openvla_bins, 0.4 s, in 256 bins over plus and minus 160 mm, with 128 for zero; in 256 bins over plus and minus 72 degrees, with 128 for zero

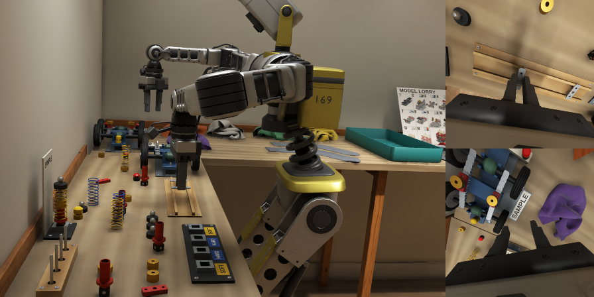R -267 -153 1765, -7 98 20, 63 -12 77, 44. L -106 90 1171, -7 98 20, -24 -21 95, 13. Base. Camera 384, 7 -98 -21

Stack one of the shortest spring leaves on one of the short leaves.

128 128 128 128 128 128 102 105 94 197 131 88 120 1 128 128 128
